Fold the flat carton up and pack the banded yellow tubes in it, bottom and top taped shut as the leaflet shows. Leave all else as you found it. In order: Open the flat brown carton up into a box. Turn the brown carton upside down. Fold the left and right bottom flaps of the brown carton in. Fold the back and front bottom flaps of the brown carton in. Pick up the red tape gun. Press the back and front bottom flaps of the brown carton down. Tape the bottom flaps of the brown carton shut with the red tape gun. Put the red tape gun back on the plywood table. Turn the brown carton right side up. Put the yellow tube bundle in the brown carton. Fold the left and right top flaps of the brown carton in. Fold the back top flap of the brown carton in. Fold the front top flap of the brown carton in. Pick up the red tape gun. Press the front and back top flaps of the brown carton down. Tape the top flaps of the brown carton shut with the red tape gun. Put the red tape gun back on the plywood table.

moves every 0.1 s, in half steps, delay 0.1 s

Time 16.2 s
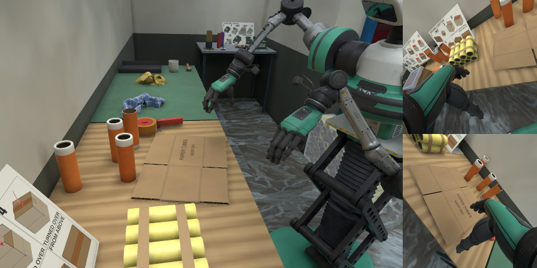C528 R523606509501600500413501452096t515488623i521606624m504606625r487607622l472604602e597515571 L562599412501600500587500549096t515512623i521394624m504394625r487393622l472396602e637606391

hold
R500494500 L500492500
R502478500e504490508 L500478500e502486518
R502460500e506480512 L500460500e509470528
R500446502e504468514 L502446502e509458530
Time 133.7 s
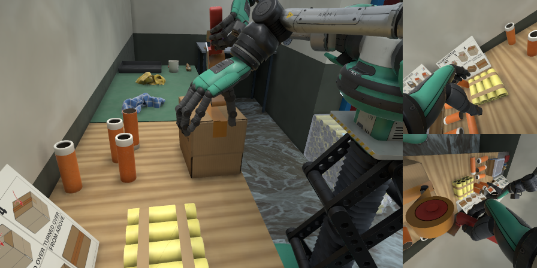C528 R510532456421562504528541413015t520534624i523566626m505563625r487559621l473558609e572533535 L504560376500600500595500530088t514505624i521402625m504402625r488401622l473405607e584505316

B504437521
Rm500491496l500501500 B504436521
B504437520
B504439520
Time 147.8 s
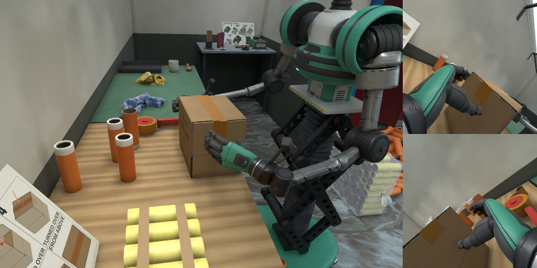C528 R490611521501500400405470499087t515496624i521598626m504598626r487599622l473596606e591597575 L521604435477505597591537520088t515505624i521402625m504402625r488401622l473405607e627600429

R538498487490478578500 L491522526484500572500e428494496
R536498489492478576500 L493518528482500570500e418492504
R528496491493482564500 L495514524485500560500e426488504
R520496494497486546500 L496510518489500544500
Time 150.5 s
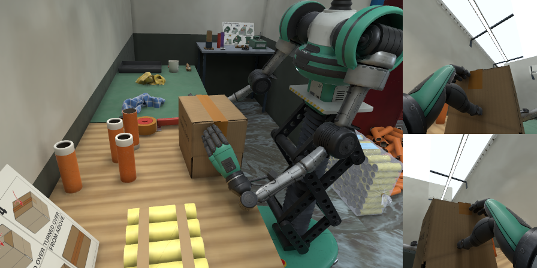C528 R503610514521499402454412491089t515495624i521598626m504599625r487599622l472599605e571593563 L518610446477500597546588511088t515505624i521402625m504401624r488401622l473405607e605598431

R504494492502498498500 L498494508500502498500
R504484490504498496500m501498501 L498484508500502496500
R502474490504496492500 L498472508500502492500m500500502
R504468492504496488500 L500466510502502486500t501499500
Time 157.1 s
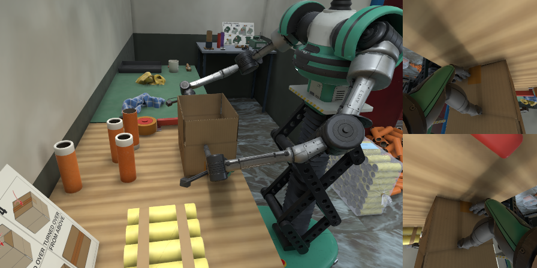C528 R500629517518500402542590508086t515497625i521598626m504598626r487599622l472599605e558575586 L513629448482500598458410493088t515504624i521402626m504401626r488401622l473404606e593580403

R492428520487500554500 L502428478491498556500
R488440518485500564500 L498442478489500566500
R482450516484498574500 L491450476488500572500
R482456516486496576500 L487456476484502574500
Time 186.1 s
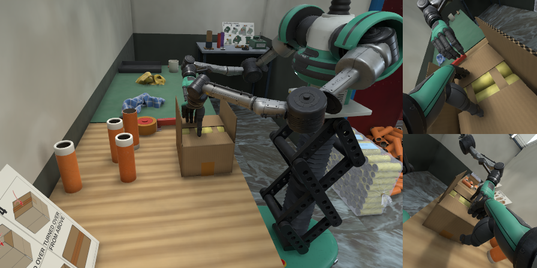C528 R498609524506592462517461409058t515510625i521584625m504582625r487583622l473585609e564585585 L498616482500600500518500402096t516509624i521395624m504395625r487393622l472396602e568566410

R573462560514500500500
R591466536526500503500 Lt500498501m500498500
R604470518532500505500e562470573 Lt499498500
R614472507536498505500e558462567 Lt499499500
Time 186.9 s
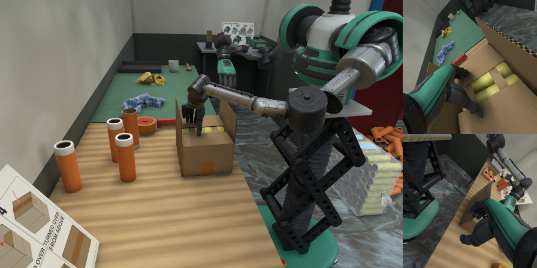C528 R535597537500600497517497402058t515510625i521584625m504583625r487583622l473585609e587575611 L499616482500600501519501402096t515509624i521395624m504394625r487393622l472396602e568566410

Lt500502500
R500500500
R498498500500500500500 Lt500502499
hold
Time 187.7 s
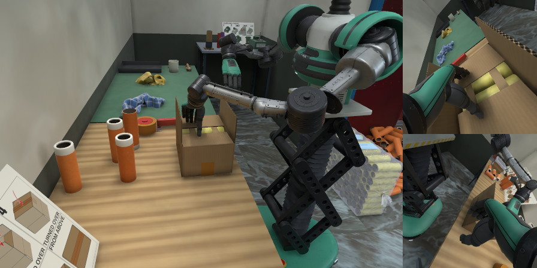C528 R538596535500600500518500402058t515510625i521584625m504583625r487583622l473585609e588574612 L498616482500600501518501402096t515512623i521395624m504393625r487393622l472396602e568566411

R500500420 L502512496t499502499
R488498428 Lt499504498
R473496449 Lt499505498
R459494471 L500510498t500503498
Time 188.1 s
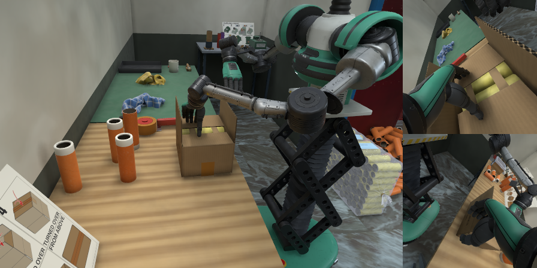C528 R537596521500600500518500402058t515510625i521584625m504583625r487583622l473585609e578578605 L498616482499600501519501402096t514514622i521395624m504393625r487393622l472396602e568566410

R452494485
R448494491 Lm500499500
R446498491l498501500
R448506491l496501500
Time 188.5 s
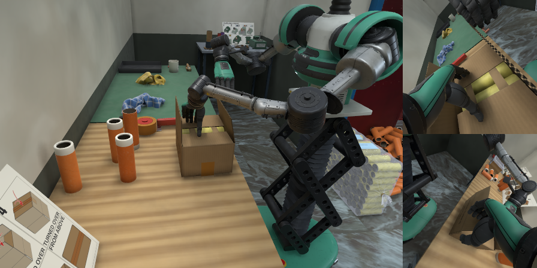C528 R528595517501600500518500402058t515510625i521584625m504583625r487583622l476584609e570580598 L498616482499600501519501402096t514515620i521395624m503392625r487393622l472396602e568566411

R450514491l496501500 Lt501501500
R450522491l499500500 Lm502501501
R452528491r498502500 Lt502501500
R458536493 Lm502502501
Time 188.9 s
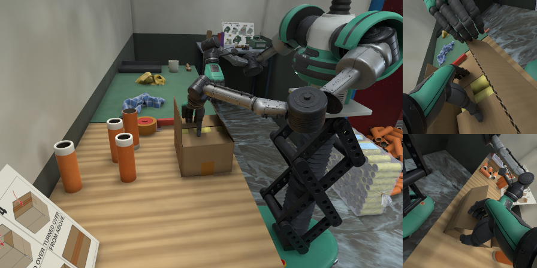C528 R518598516501600500519500402058t515510625i521584625m504583625r489582621l472586609e565580593 L498616482499600501519501402096t513516620i521395624m503392625r487393622l472396602e568566411

R466542495r497503500 Lm502502501
R474548497 Lt503501500
R482550496 Lm502503501
R490544498r498502501
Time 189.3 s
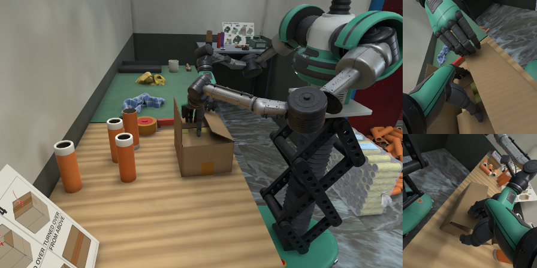C528 R512606515500600499518499402058t515510625i521584625m504583625r487583621l472586609e564581590 L498616482499600501519501402096t514516620i521395624m504392625r487393622l472396602e568566411

R496534500
R500522500 Lm502504501
hold
Rr501499500
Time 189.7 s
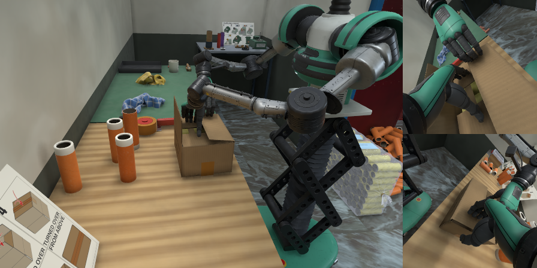C528 R511611514500600499518499402058t515510625i521584625m504583625r486585622l472586609e565583589 L498616482499600501519501402096t515516620i521395624m504392625r487393622l472396602e568566411

Rm501500501
L504508496m501505501
R502508502 L504492494
R502512502 L506472492
R502516502 L504442490
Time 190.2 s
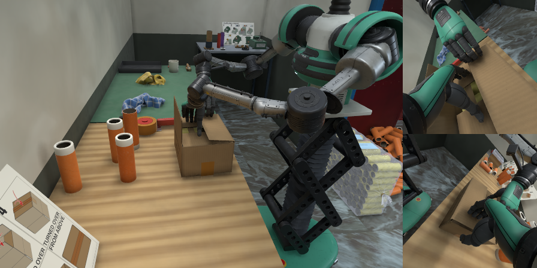C528 R511612514500600499518499402058t515510625i521584625m504583625r487584622l472586609e565583590 L498615482500600501518501402096t516517620i521395624m505394626r487393622l472396602e568566410

R502516502 L502420488498498500500t499493503i500503501m499503500r500503500l500502501e494464478
R502516502 L502406486500484500500t499490504m499500499
R504514502 L500406484500468498500t499481506i500507502m499502500r500506500l500504502
Ri499499500m500501501 L490414482500448498500t499493501i500505500m499503499r500503500l499502501
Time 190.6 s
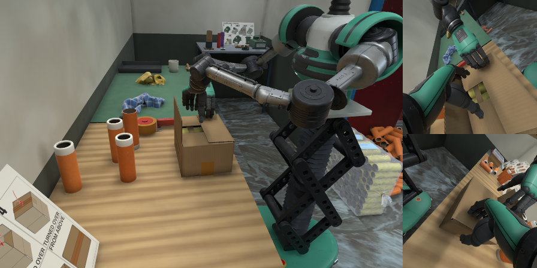C528 R510613514500600499518499402058t515510625i521584625m504582625r487584622l472586609e565583589 L499599479499600500526501403096t516509624i521397625m505398626r487396622l473400604e568560406

L478434484500434498500i500504500m500504500r500504500l499503501
L464464489500426500500i500502499m500504500r500504500
R502512504m501502501 L454488495500424500500t500498499i500504500m500505500r500504500l500501500
L454506497500428500500t500493501m500502500r500505500
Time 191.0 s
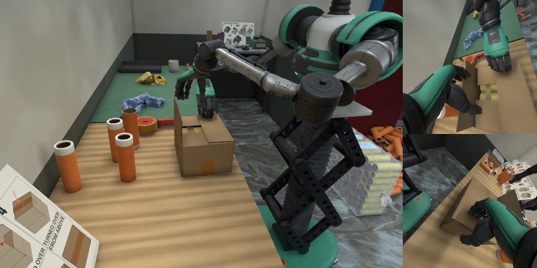C528 R511613514500600498518498402057t515510625i521583625m504582625r487584622l472586609e565583589 L494587476500600500567500426086t515503624i521403625m504402625r487402622l473407608e569554401

L458514497500434500500t501480501i500509501m500505500
Rm501502501 L472536499500456500500t500498500i500501500m500501500l499497499
L488556500500478500500t500492500i500504500m500504500e500516508
L510552504t500510499i500497499m500501500
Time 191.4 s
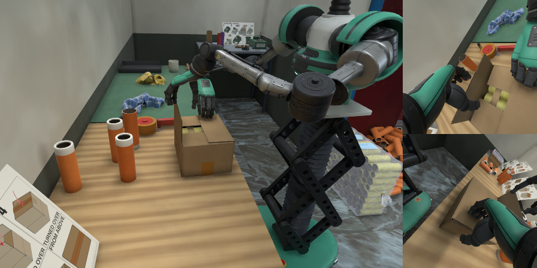C528 R511613514500600498518498402058t515510625i521584625m504583625r487584622l472586609e565583589 L487592476500600500590500457069t515492625i521409626m504406625r487406622l473407608e567555405

L528534505m499500500
Ri500498501m501502502 L540518509i500497500m500499500
L546512509t500503500
Ri500498500m500503501 L546518511
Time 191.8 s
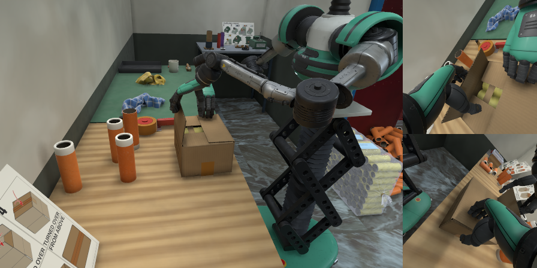C528 R510613514500600498518498402058t515510625i521583626m504582625r487584622l472586609e565583589 L492598477499600501591501459079t515499624i520403625m504407625r487406622l472405607e569558403

L544526511498500498500i502505501
L542534511i503508501
L538542509i503509502
Rm500504501 L530546505i503509502
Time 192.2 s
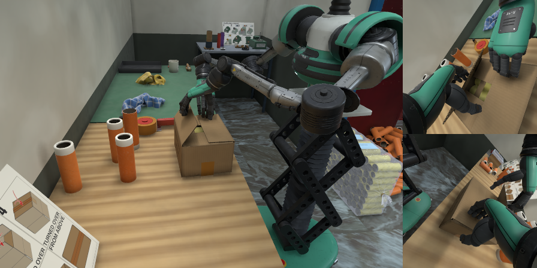C528 R510613514500600498518498402058t515510625i521583625m504582625r487584622l472586609e565583589 L500602479498600500591502459080t515500625i520402624m504407625r487406622l472405607e573560400

L522550504i503509501
L514550502
L510546502
L506536500i500505501
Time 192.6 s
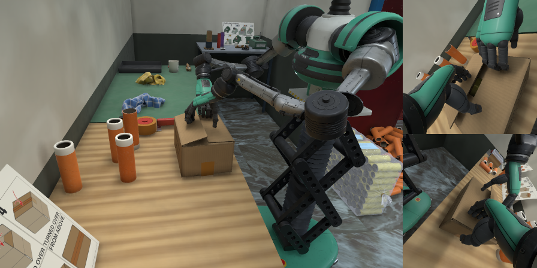C528 R511613514500600498517498402058t515510625i521584625m504583625r487584622l472586609e565583589 L505610479499600500591501459078t515500625i523407625m504407625r487406622l472405607e576564399

Ri500497500 L504528500
Li499504501
L502512498
Li499502500
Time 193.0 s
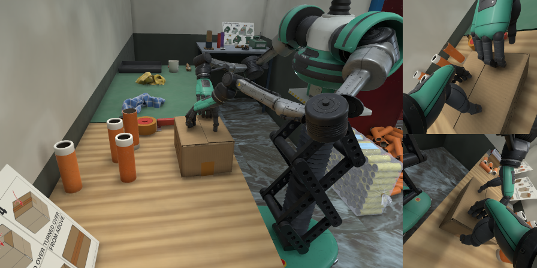C528 R511613514500600498517498402058t515510625i521584625m504583625r487584622l472586609e565583589 L505614480499600500591501459077t515500625i522410626m504406625r487406622l472405607e577566400

Li499501500
R502510504
R502496510 Li499500500
R502478516i500496500m501504501 Li498500500
R501452524i500499500 Lt500500499i498499499
R497434532502506500500t500499500i500503500m500499500r501501500l500501500 Lt500501499i499498499r500499500l500499500
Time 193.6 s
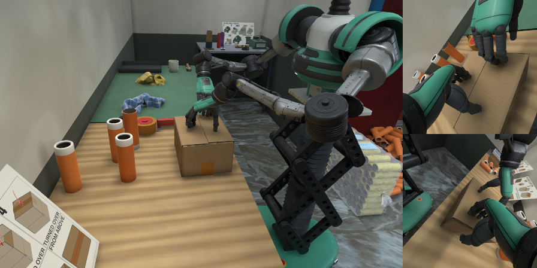C528 R511610516500600499518499402058t515510625i521580625m504586626r487584622l472586609e565583591 L505614480499600500591501459077t515500625i521410626m504406625r487406622l472405607e577566400

R487442532502526500500i500504500m499498499 L502506498i500497500m500500501
R475462529500550500500t500497500i500505500m499500499r500502500l500503500 L502504498t499501500i501496500m500499501l500498499
R465480527500568500500r500502500l500502500e526502521 L500502498t499502500m500498500r500499500l500498499
R461486527500576500500t500497500i500503500m500502500r500502500l500502500 L500500498
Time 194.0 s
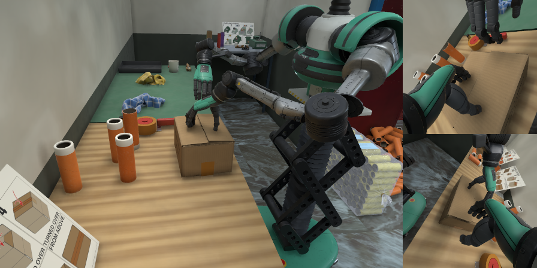C528 R507600523500600500493500400062t515509625i521585625m504585625r487586622l472588609e566579596 L505613480500600500591500459079t515500624i521406625m504406625r487405622l472405607e577565400

R459488525500580500500t500497500i500503500m500503500r500503500l500501500 L500498498t499504500i500498500m501497500r500498500l500497499
R459490523498582500500t500497500l501500500 L500498498i500499500r500499500
R459490523498582500500t500496500i500503500m500503500r500504500l500502499 L500496498t499504500i500498500m501496501r500498500l499497499
R459490525500582502500l500503499 L500496498i500498500m500496501l500498499
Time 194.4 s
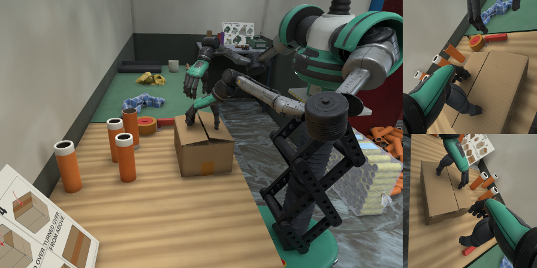C528 R499598528501600499440500420068t515505625i521588625m504588625r487589622l473589609e571580599 L505611479500600500591500459085t515504624i521404625m504404625r487404622l472403606e576565399

R457488525502582502500t500497500i500504500m500503500r500504499 L500496498t500503500i500497500m500496500r500498500l500498499
R459490523500582502500i500502500 L500494498t500504500i500497500m500496500r500497500l500498499
R459492523496580502500r500501500l500501500 L500490498i501497500e496490496
R461498525492580504500t500502500i500497500m500498500r500497500l500499501 L498486498t499503500i501497500r500497500l500497499e496488496
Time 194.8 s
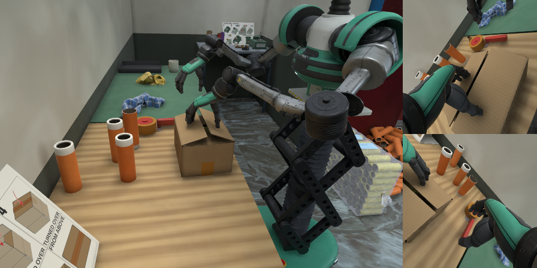C528 R490595533500600499406499467075t515502625i521592625m504591625r487593621l472593608e570582596 L506609479500600500591500459093t516508624i520400625m504399626r487401622l472402605e576564399

R461504525488580506500t500509500i500496500m500497500 L498482500i501497500e496490498
R461506525486580510500t500501500i500498500m500498500r500498500 L500476500i501497500r500497500l500498499e496490498
R463510525484578512500t500501500i500499500r500496500l500497501 L500474500l500498499
R463510525484578512500t500511500i500492500m500495500r500494500l500494501 L500472500t499500500i501500500m500498500r500498500l500498499
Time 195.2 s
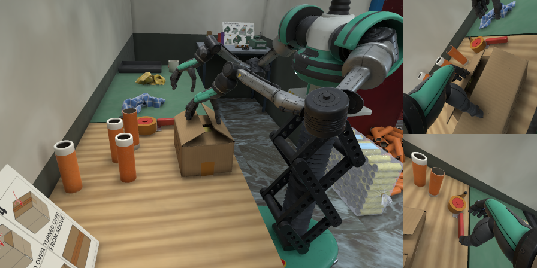C528 R482596539492599491403494524068t515506625i521588625m504589625r488590621l472592608e568586589 L505605479500600500591500459096t515510624i521395625m504398626r487398622l472399604e575562399

R463510525482580512500t500501500i500498500m500498500r500498500l500496501 L500472500t501500500
R463510525482580512500t500503500i500495500m500495500r500495500l500495500 L500470500t501501500i500498499m500497500r500498500l500498499
R465512523484580512500t500501500i500497500m500495500r500496500 L500472500
R465512523484578512500i500495500r500495500l500496500 L500472500r500498500
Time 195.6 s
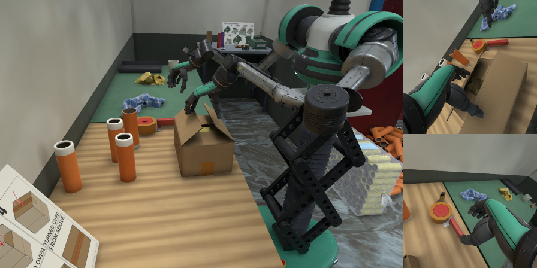C528 R473598544477596487432493573059t515510625i521583625m504585625r488584621l473585609e566590578 L505599479500600500591500459096t515511623i521397625m504396626r487395622l472397603e574560398

R464516521484574510500i500496500m500495500r500496500l500497500 L500470496t500501500m500499500
R466522517486566510500t500503500i500497500m500496500r500497500l500497500 L498468486500496500500
R474544509490544506500t500501500m500499500 L495466462500490500500
R482566502496522504500t501514498i500492499m500496499r500499500 L493462438500486500500
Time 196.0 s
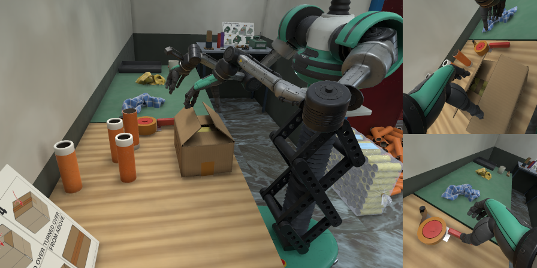C528 R466602548464593492476499597050t515514625i521579626m504579625r488579621l473581609e560590564 L505593477500600500592500460096t515512623i521399626m504394626r487394622l472396603e574558398

R486580498t500501500i500499500m500499500e508508494 L492456422500482500500
R488584498t500499500e510508498 L490454418500480500500
R488584498e508506496 L490456416500480500500
R490582498 L490458418500482500500
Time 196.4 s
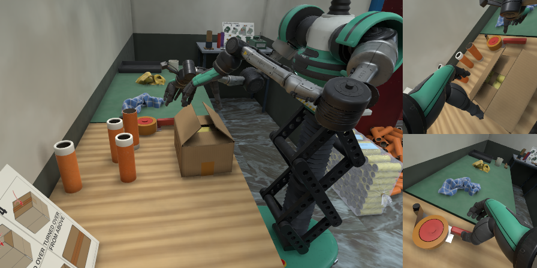C528 R463618548463593493482500598046t515517625i521577625m504578625r488579621l473580609e561591561 L503584461500600500596500473096t515512623i521399626m504394626r487394622l472396603e579553391

R492568496 L492466432500484500500
R494550496e498500500 L493476450500488498500
R496526498e494496506 L495486474
L498494492500498500500
